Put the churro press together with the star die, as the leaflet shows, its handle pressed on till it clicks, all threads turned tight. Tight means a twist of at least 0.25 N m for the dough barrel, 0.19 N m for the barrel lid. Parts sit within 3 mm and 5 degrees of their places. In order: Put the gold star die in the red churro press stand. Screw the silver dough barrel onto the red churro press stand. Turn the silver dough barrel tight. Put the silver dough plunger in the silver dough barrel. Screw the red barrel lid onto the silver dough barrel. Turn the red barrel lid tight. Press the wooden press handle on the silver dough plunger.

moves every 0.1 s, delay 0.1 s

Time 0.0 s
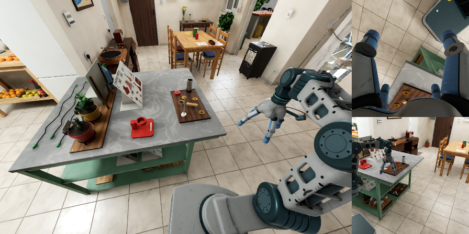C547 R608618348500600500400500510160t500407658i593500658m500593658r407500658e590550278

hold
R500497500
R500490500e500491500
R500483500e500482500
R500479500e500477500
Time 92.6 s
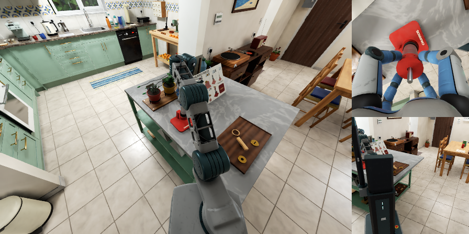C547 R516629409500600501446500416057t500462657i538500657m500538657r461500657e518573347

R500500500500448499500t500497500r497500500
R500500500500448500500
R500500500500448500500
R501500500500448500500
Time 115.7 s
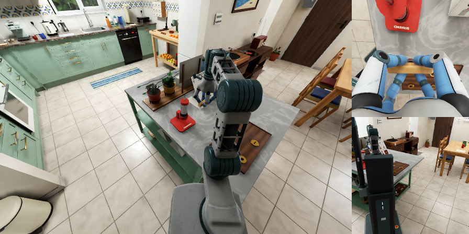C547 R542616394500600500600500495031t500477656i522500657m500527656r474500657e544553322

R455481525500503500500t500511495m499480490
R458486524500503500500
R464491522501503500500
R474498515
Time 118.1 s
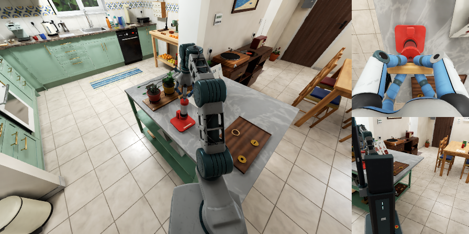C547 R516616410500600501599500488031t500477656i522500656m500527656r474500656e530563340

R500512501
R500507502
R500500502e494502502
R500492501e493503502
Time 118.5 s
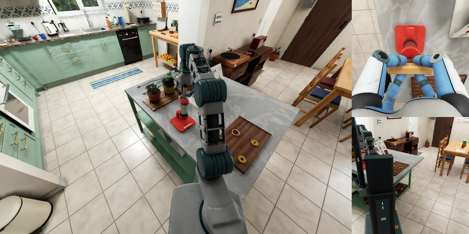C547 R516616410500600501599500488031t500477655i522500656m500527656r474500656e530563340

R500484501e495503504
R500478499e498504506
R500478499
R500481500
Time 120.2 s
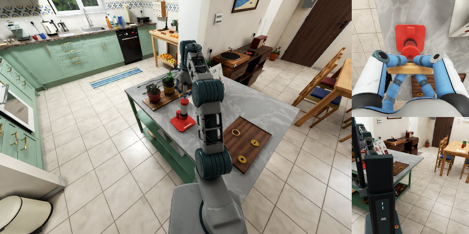C547 R516614409500600500599500488031t500477655i522500656m500527656r474500656e529564340

hold
R500500499
hold
hold
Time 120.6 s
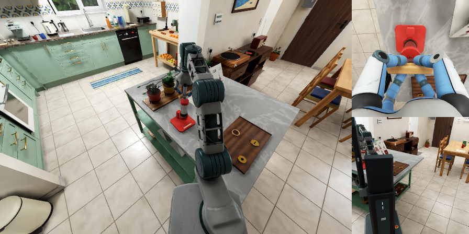C547 R516616409500600500599500488031t500477655i522500656m500527656r474500656e529563340

hold
Rt500506497i489500495m500490496r511500495
R501498500t500500501i499500500m500501500r499500500
Rt500498500i502500500m500502500r498500500
Rt500496500i504500500m500504500r496500500
R500498500t500489500i514500500m500510500r490500500
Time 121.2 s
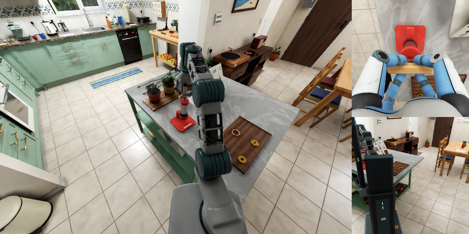C547 R516615410500600500599500488035t500475656i524500657m500529656r472500657e529563340

R500496500t500477501i525500500m500522501r479500500
R500492500t500482501i520500500m500517501r484500500
R500487499i511500500m500508501r491500500
R500479496
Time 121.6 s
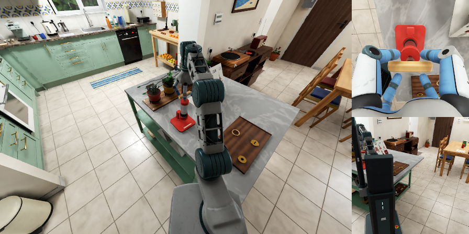C547 R516613410500600500599500488072t500455657i545500657m500547657r455500657e529564340

R501473493m500499500
R502471487
R504474482
R504480483
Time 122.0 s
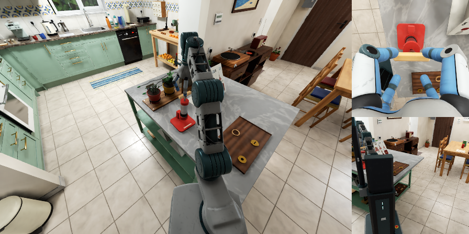C547 R516602405500600501599500488075t500453657i547500657m500547657r453500657e529562338

R503486488
R501493494
hold
hold
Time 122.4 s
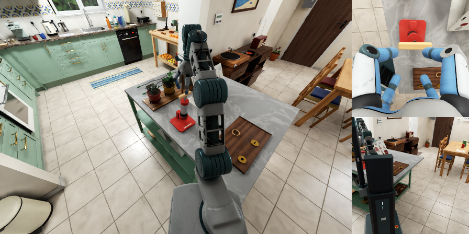C547 R517597401500600501599500488075t500453657i547500657m500547657r453500657e530560336

hold
hold
hold
hold
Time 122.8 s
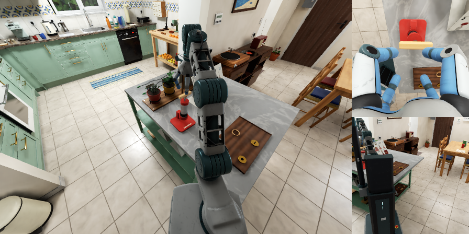C547 R517597401500600500599500488075t500453657i547500657m500547657r453500657e530560336

hold
hold
hold
hold
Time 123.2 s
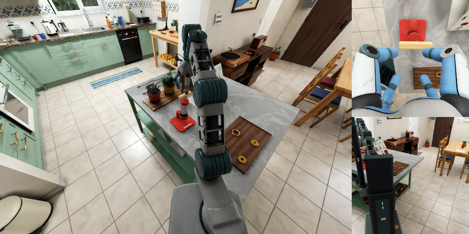C547 R517597401500600500599500488075t500453657i547500657m500547657r453500657e530560336

done
